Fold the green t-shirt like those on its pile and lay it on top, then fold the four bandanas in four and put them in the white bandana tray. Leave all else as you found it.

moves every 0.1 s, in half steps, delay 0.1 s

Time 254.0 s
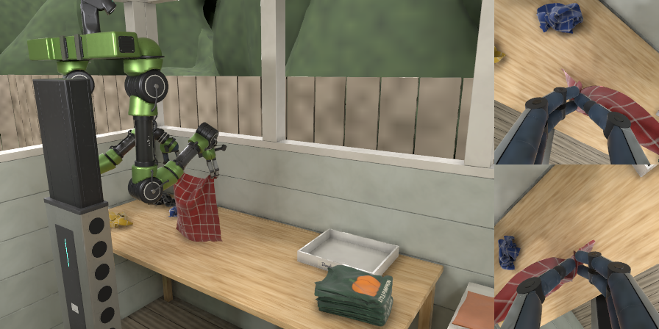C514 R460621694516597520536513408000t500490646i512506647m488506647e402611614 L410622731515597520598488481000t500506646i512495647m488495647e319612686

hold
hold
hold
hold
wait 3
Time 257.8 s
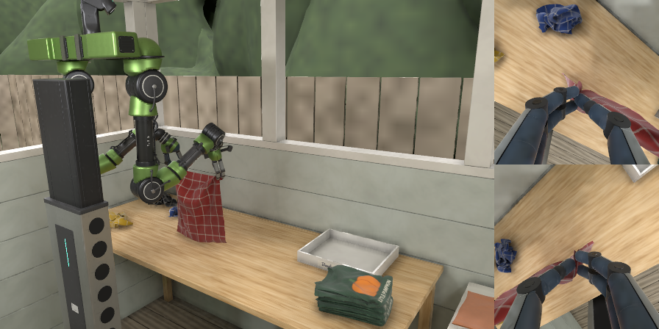C514 R466621689516597520536513408000t500490646i512506647m488506647e403612616 L412622731516596521598488482000t500506646i512495647m488495647e319612686

R541502538 L544500537
R547502543 L548502541
R547502543 L549502544
R546500542 L546502542
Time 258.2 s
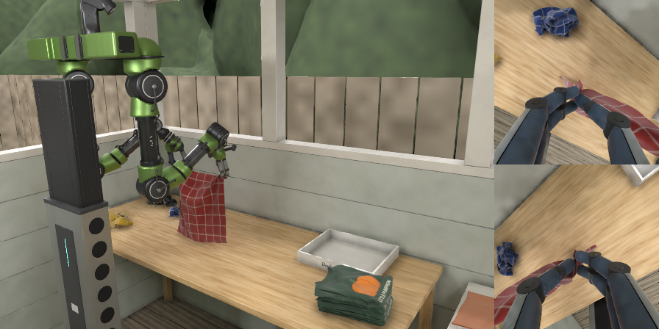C514 R472622693515597520536513408000t500490646i512506647m488506647e409612621 L417621735515597521598488482000t500506646i512495647m488495647e325612690

R544502541 L546502542
R544502541 L544502541
R546504542 L543504543
R546504542 L543504543
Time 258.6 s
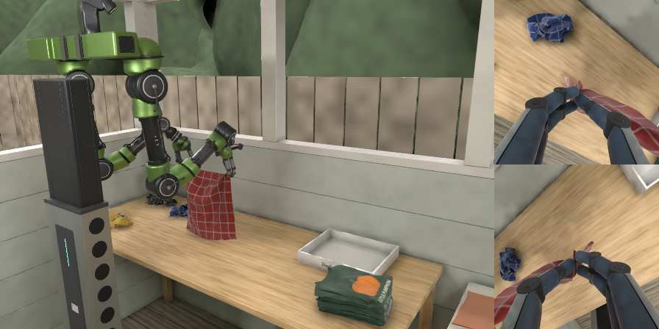C514 R479622700515597520536513408000t500490646i512506647m488506647e417611626 L424622742515597521598488482000t500506646i512495647m488495647e333611694

R543504543 L543504543
R541504542 L543504543
R538506543 L541506542
R538506543 L538508543
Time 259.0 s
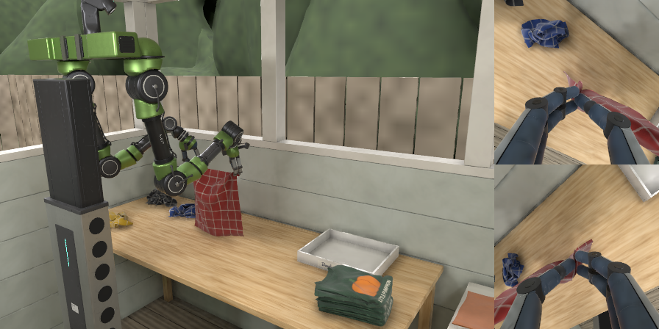C514 R487623708515597520536513408000t500490646i512506647m488506647e425610633 L432623750515597521598488482000t500506646i512495647m488495647e341609700

R538510543 L537510545
R537514545 L536514544
R534528543 L534528543
R528542537 L530542538
